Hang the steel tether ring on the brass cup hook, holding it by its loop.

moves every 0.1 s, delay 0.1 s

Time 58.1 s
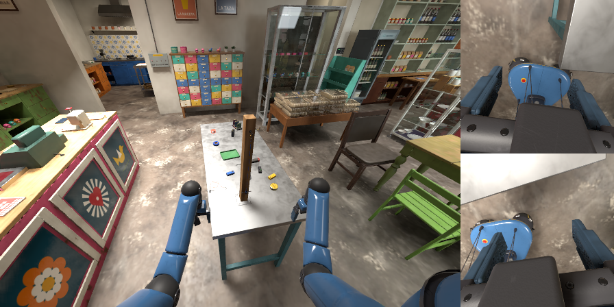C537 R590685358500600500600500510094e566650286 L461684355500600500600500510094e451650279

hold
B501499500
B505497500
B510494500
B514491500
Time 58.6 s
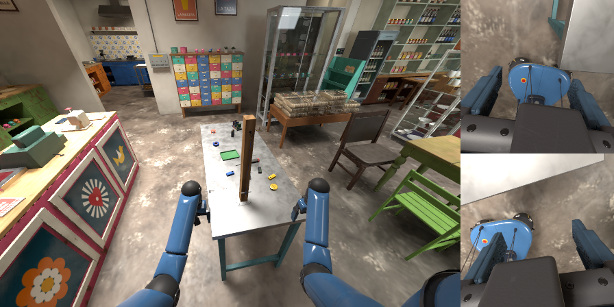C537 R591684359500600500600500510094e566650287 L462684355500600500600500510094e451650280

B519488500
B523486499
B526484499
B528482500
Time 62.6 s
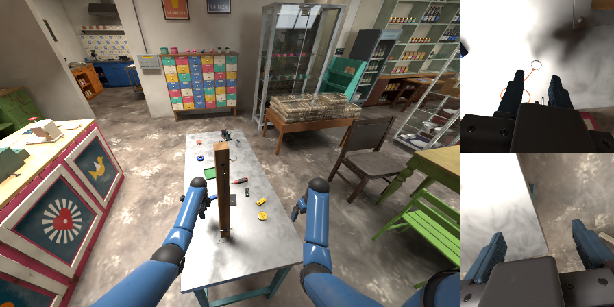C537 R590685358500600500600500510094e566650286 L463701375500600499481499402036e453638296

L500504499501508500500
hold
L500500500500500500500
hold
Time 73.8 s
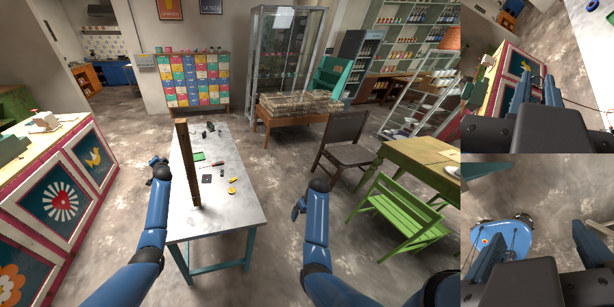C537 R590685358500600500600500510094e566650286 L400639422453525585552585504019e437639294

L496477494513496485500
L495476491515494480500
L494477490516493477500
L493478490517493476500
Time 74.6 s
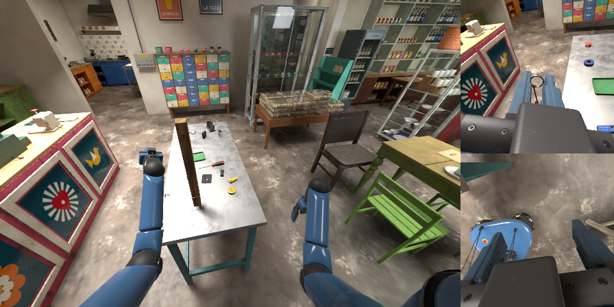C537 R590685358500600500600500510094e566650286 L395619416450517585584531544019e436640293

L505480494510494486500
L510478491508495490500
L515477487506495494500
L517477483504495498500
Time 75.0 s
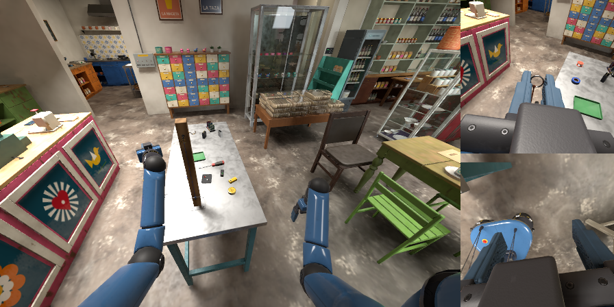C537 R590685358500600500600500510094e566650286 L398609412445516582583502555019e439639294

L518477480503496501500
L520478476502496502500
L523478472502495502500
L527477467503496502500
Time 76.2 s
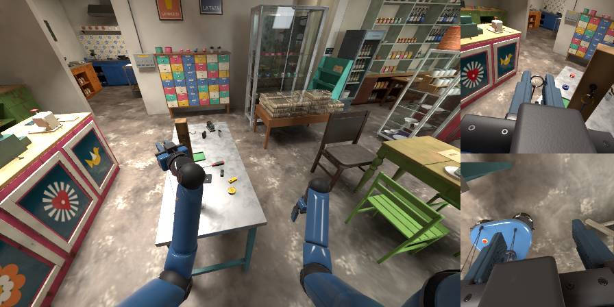C537 R590684358500600500600500510094e566650286 L440583373436507577577500564019e464644285

L542495502496497497500
L538497510496495496500
L534499517495493496500
L528500523496491496500
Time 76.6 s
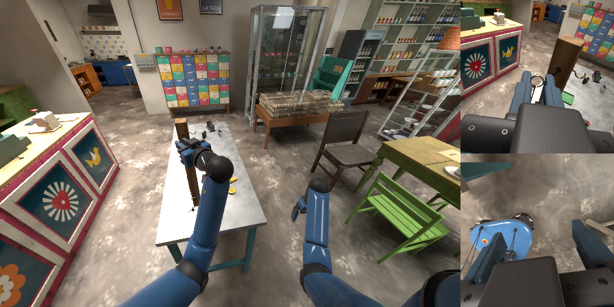C537 R590684358500600500600500510094e566650286 L456581374433513573574500567019e473638289

L523500527497489497500
L520500529497487497500
L516499530498487498500
L511499529499487499500
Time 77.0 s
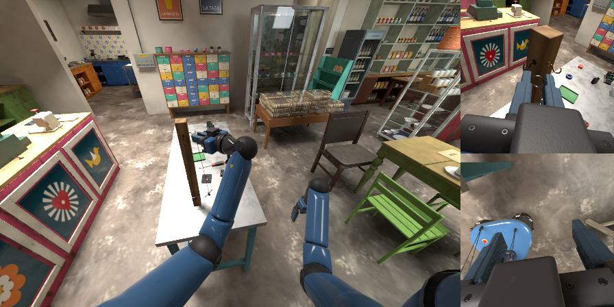C537 R590685358500600500600500510094e566650286 L468581387421521557558500581019e485618302

L505500526500488500500
L500500522501489501500
L496500518501490502500
L493500514501492502500
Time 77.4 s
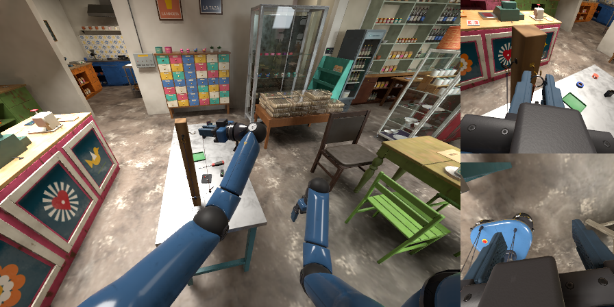C537 R590685358500600500600500510094e566650286 L470581396412520543544500590019e487604309

L493500509501495501500
L496500504500498501500
hold
L500500499500500500500
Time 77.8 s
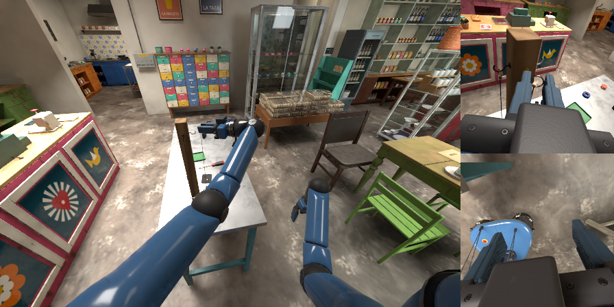C537 R590685358500600500600500510094e566650286 L468581401408517535535500594019e486594313

hold
hold
hold
hold
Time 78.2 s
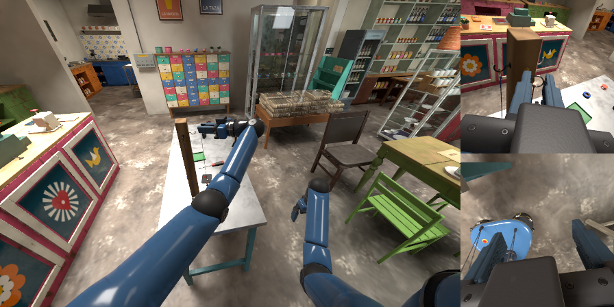C537 R590685358500600500600500510094e566650286 L468581401408517535535500594019e486594313

hold
hold
hold
hold
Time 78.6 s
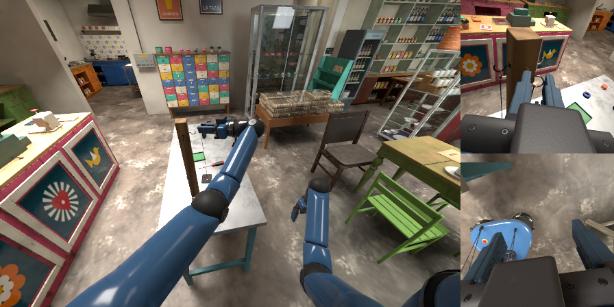C537 R590685358500600500600500510094e566650286 L468581401408517535535500594019e486594313

hold
hold
hold
hold
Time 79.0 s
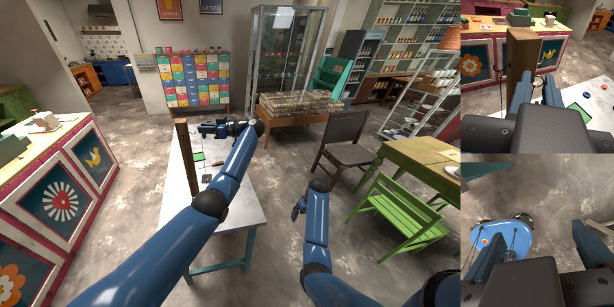C537 R590685358500600500600500510094e566650286 L468581401408517535535500594019e486594313

hold
hold
hold
hold
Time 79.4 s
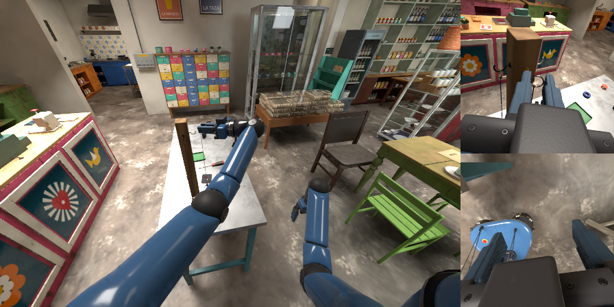C537 R590685358500600500600500510094e566650286 L468581401408517535535500594019e486594313

hold
hold
hold
hold
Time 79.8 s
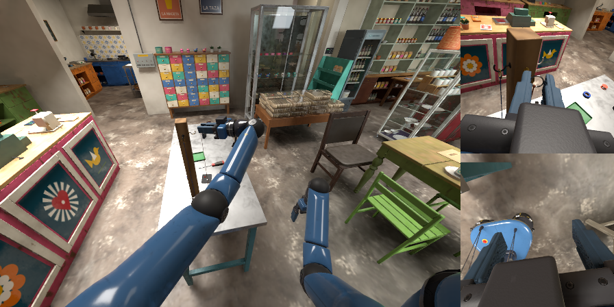C537 R590685358500600500600500510094e566650286 L468581401408517535535500594019e486594313

hold
hold
hold
hold
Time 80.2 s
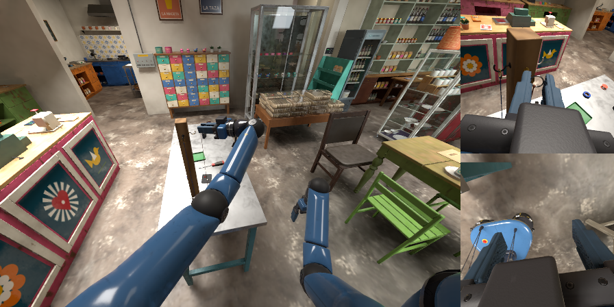C537 R590685358500600500600500510094e566650286 L468581401408517535535500594019e486594313

hold
hold
hold
hold
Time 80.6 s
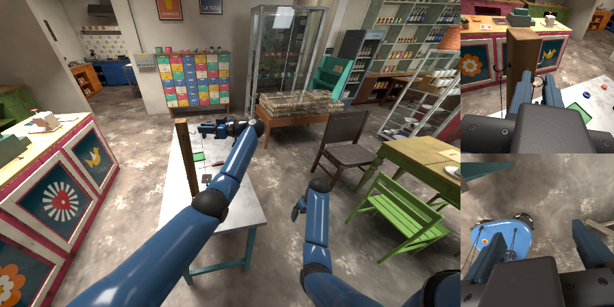C537 R590685358500600500600500510094e566650286 L468581401408517535535500594019e486594313

hold
hold
hold
hold
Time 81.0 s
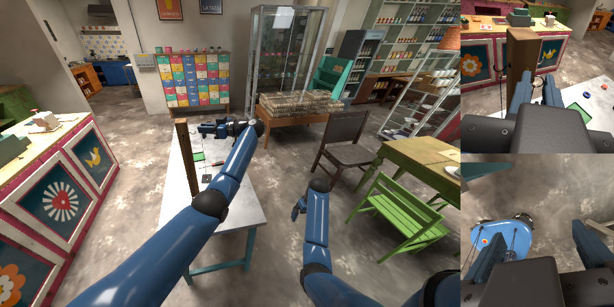C537 R590685358500600500600500510094e566650286 L468581401408517535535500594019e486594313

hold
hold
hold
hold
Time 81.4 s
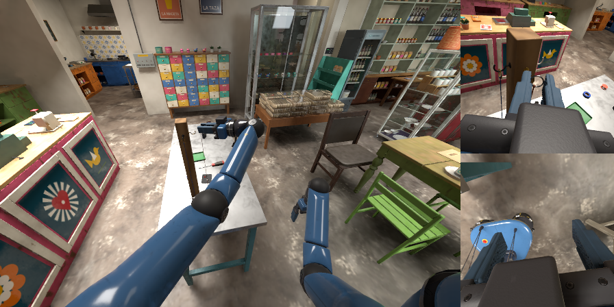C537 R590685358500600500600500510094e566650286 L468581401408517535535500594019e486594313

hold
hold
hold
hold
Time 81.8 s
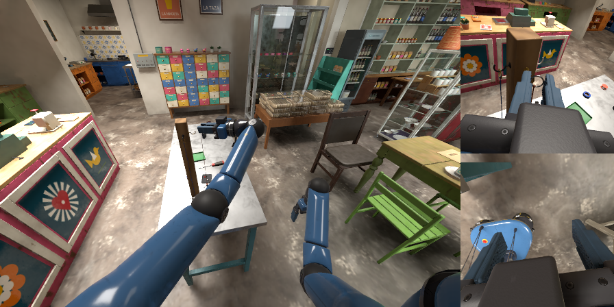C537 R590685358500600500600500510094e566650286 L468581401408517535535500594019e486594313

hold
hold
hold
hold
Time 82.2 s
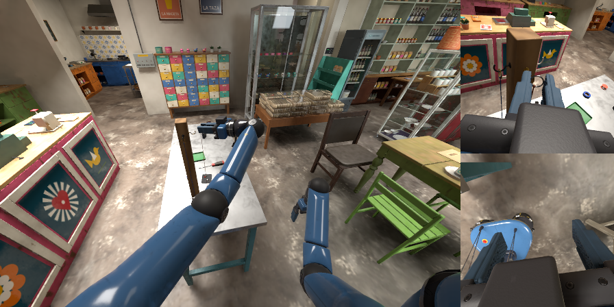C537 R590685358500600500600500510094e566650286 L468581401408517535535500594019e486594313

hold
hold
hold
hold
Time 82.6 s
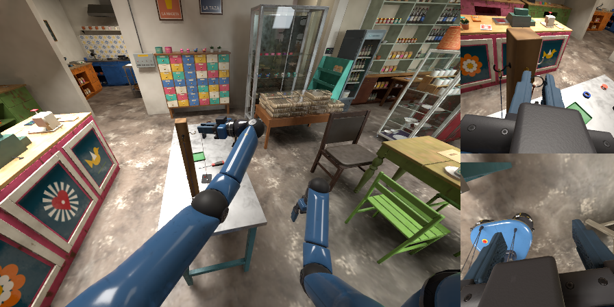C537 R590685358500600500600500510094e566650286 L468581401408517535535500594019e486594313

hold
hold
hold
hold
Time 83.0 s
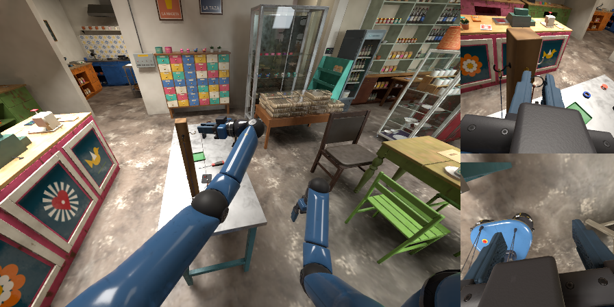C537 R590685358500600500600500510094e566650286 L468581401408517535535500594019e486594313

hold
hold
hold
hold
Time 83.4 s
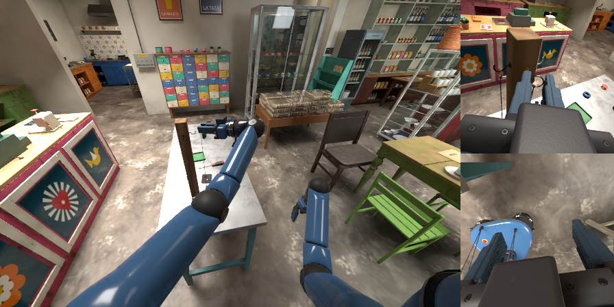C537 R590685358500600500600500510094e566650286 L468581401408517535535500594019e486594313

hold
hold
hold
hold
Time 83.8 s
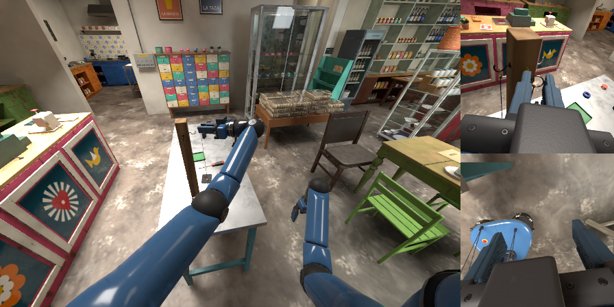C537 R590685358500600500600500510094e566650286 L468581401408517535535500594019e486594313

hold
hold
hold
hold
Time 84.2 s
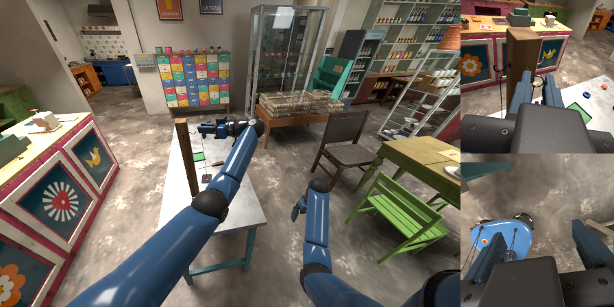C537 R590685358500600500600500510094e566650286 L468581401408517535535500594019e486594313

hold
hold
hold
hold
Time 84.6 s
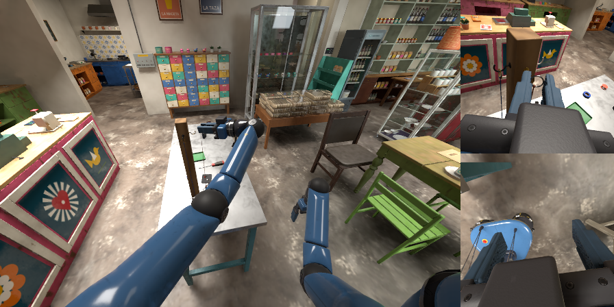C537 R590685358500600500600500510094e566650286 L468581401408517535535500594019e486594313

hold
hold
hold
hold
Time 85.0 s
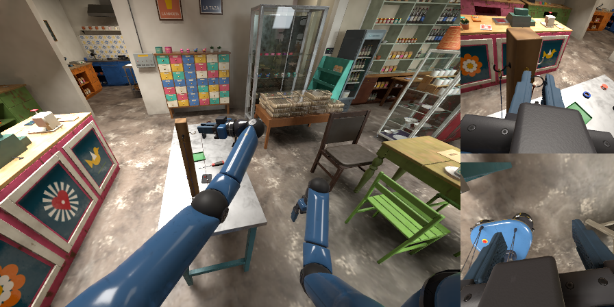C537 R590685358500600500600500510094e566650286 L468581401408517535535500594019e486594313

hold
hold
hold
hold
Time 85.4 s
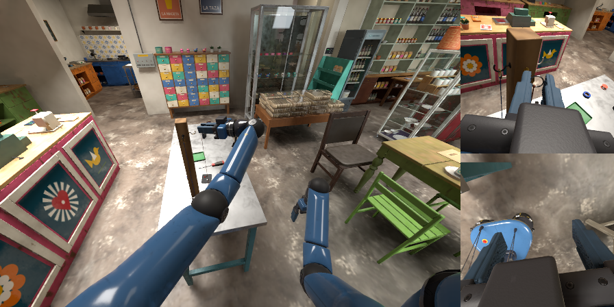C537 R590685358500600500600500510094e566650286 L468581401408517535535500594019e486594313

hold
hold
hold
hold
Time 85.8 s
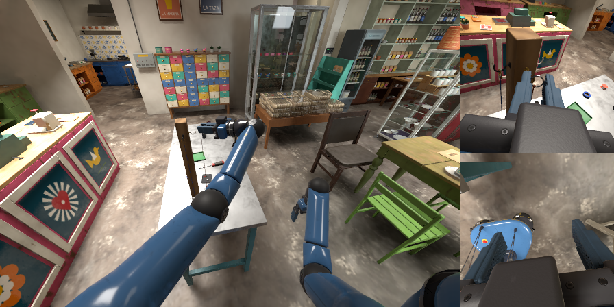C537 R590685358500600500600500510094e566650286 L468581401408517535535500594019e486594313

hold
hold
hold
hold
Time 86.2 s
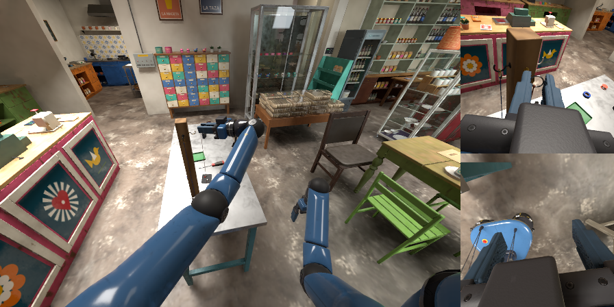C537 R590685358500600500600500510094e566650286 L468581401408517535535500594019e486594313

hold
hold
hold
hold
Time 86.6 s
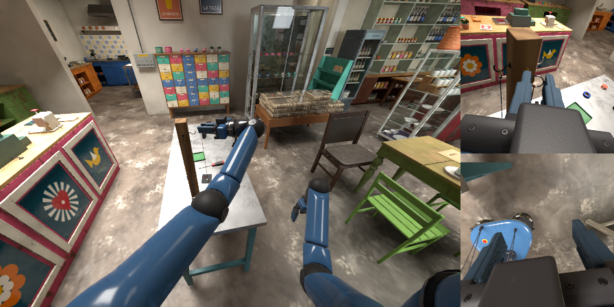C537 R590685358500600500600500510094e566650286 L468581401408517535535500594019e486594313

hold
hold
hold
hold
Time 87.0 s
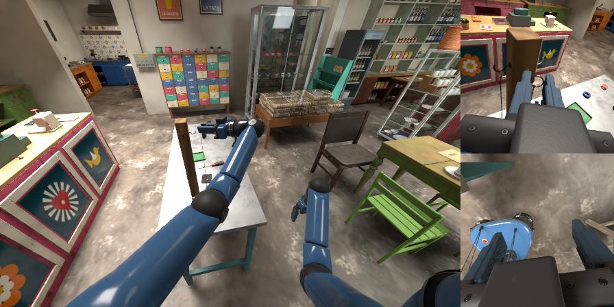C537 R590685358500600500600500510094e566650286 L468581401408517535535500594019e486594313

hold
hold
hold
hold
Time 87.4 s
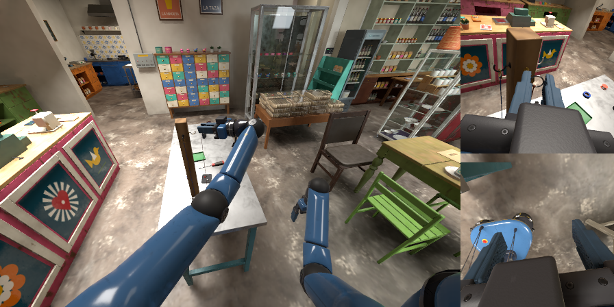C537 R590685358500600500600500510094e566650286 L468581401408517535535500594019e486594313

hold
hold
hold
hold
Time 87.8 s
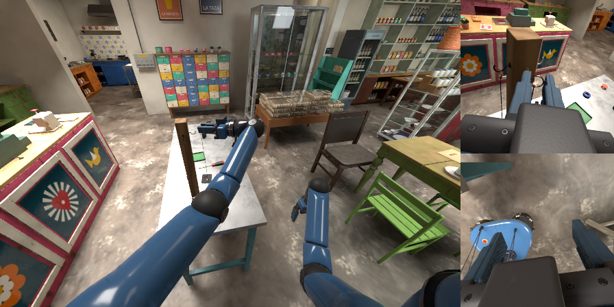C537 R590685358500600500600500510094e566650286 L468581401408517535535500594019e486594313

hold
hold
hold
hold
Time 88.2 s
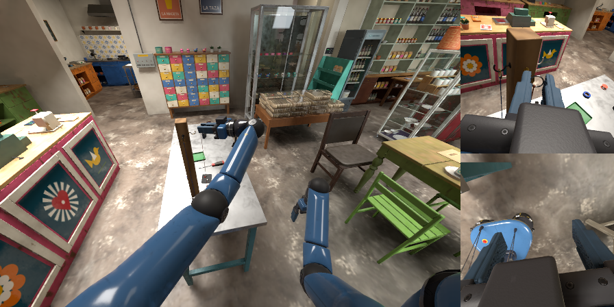C537 R590685358500600500600500510094e566650286 L468581401408517535535500594019e486594313

hold
hold
hold
hold
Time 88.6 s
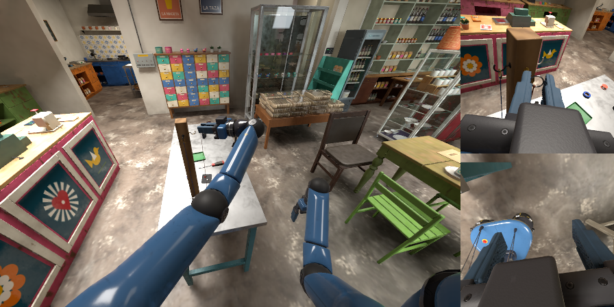C537 R590685358500600500600500510094e566650286 L468581401408517535535500594019e486594313

hold
hold
hold
hold
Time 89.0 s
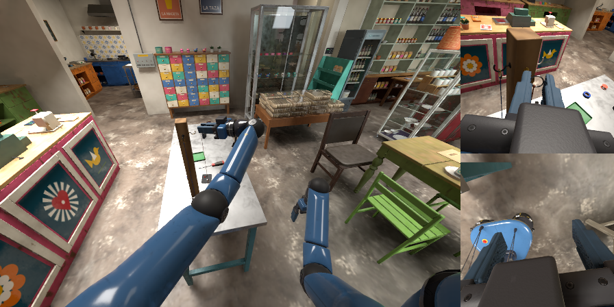C537 R590685358500600500600500510094e566650286 L468581401408517535535500594019e486594313

hold
hold
hold
hold
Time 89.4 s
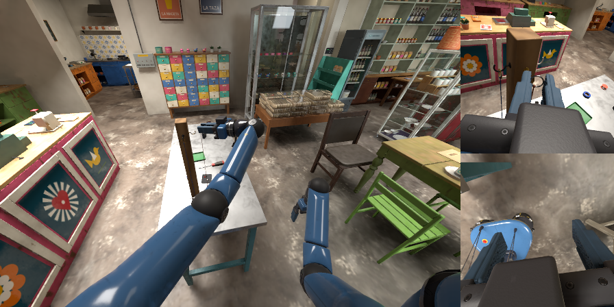C537 R590685358500600500600500510094e566650286 L468581401408517535535500594019e486594313

hold
hold
hold
hold
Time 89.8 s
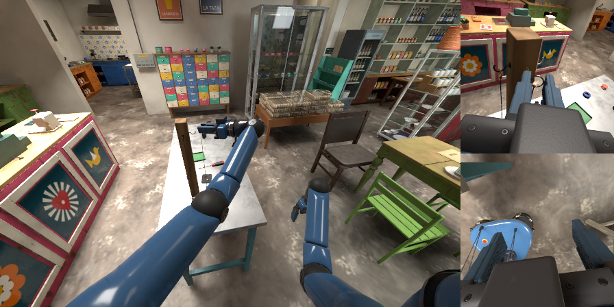C537 R590685358500600500600500510094e566650286 L468581401408517535535500594019e486594313

hold
hold
hold
hold
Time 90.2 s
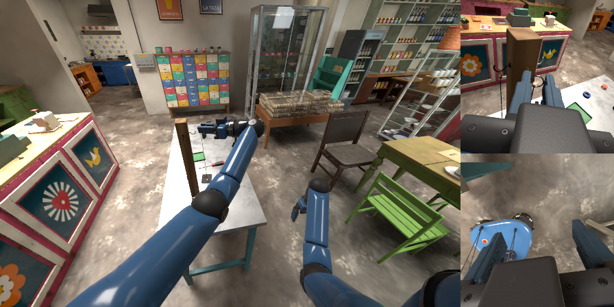C537 R590685358500600500600500510094e566650286 L468581401408517535535500594019e486594313

hold
hold
hold
hold
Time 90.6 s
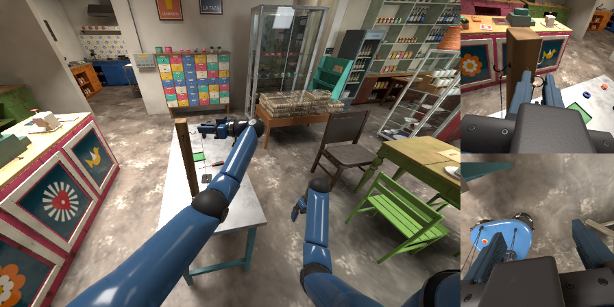C537 R590685358500600500600500510094e566650286 L468581401408517535535500594019e486594313

hold
hold
hold
hold
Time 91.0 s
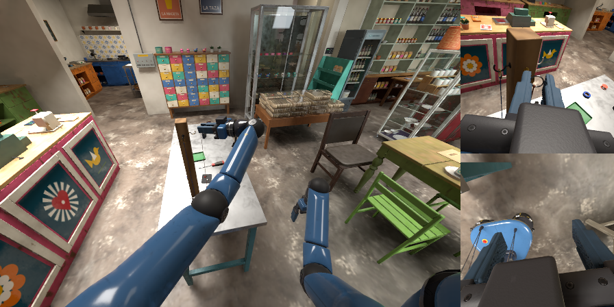C537 R590685358500600500600500510094e566650286 L468581401408517535535500594019e486594313

hold
hold
hold
hold
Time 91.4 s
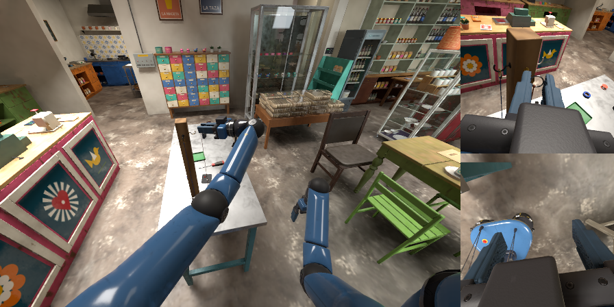C537 R590685358500600500600500510094e566650286 L468581401408517535535500594019e486594313

hold
hold
hold
hold
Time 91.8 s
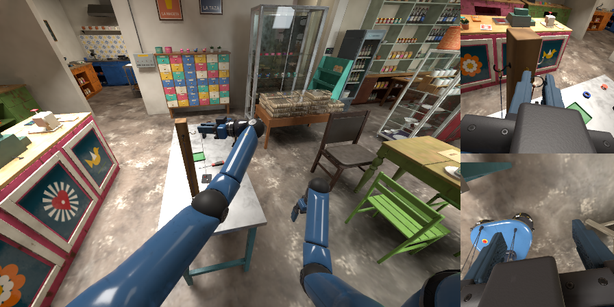C537 R590685358500600500600500510094e566650286 L468581401408517535535500594019e486594313

hold
hold
hold
hold
